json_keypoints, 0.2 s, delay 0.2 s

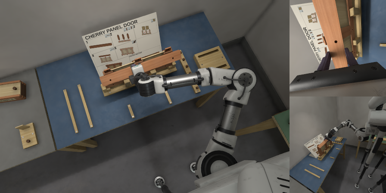R 766 131 282, 67 1 -74, -74 0 -67, 45. Base. Camera 371 227 1228, 26 -10 -96, -35 -94 0
{"arm": {"points": [686.1, 129.3, 371.6, 790.3, 130.7, 303.8, 742.2, 130.4, 260.7]}, "base": [0.0, 0.0, 0.000]}

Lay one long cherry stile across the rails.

{"arm": {"points": [733.7, 130.1, 388.5, 844.1, 131.4, 334.0, 809.7, 131.3, 291.6]}, "base": [0.1, 0.2, 0.000]}
